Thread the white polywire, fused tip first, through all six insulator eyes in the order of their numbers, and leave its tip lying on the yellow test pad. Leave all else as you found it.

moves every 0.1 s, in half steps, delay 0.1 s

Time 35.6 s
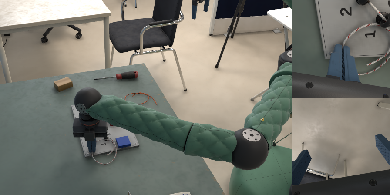C537 R575685676500600500440500420110e669648759 L462727473500600500600500504010e582677431

hold
L502490502
L502482502
L504472501500488500500
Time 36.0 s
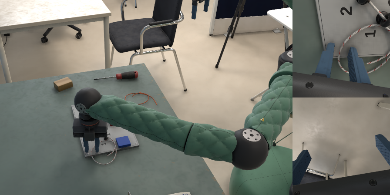C537 R575685676500600500440500420110e669648759 L462727473500600500600500504024e582677431

L507464505500466500500
L512466513500450500500
L517476524500442500500
L522486531500440500500
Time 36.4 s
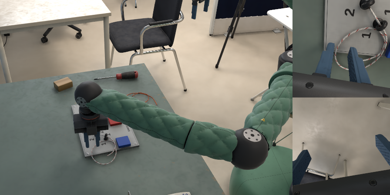C537 R576685676500600500440500420110e669648759 L463721474500600500597500526024e582676431

L524492533500440500500e494506503
L524496533500440500500e496508501
L524498531500440502500e494506503
L524500531500442502500
